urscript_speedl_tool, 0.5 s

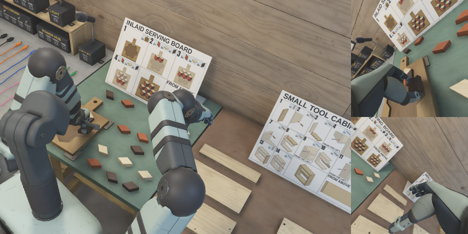R 137 810 711, 0 100 0, 67 0 74, 81, tips 13 -10 103, 18 89 104, 3 90 105, -11 90 102. L -226 1082 913, 2 100 0, -7 1 -100, 16, tips 13 -19 105, 13 -57 106, 5 -37 53, -9 -36 47. Base. Camera 1145, 8 73 68, 99 -10 0

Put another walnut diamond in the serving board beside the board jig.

speedl(in_tool([0.000, 0.001, 0.000, 0.00, 0.00, 0.00]), a=5) # right
rq_move(0) # right
set_thumb([0.000, 0.000, 0.000]) # right
set_index([0.000, 0.000, 0.000]) # right
set_middle([0.000, 0.000, 0.000]) # right
set_ring([0.000, 0.000, 0.000]) # right
speedl(in_tool([-0.016, -0.003, 0.008, 0.00, -0.01, -0.06]), a=5) # left
rq_move(252) # left
set_thumb([0.000, 0.004, 0.000]) # left
set_index([0.000, -0.003, 0.002]) # left
set_middle([0.000, 0.000, 0.000]) # left
set_ring([0.000, 0.000, 0.000]) # left
set_base([0.000, 0.000, 0.000])
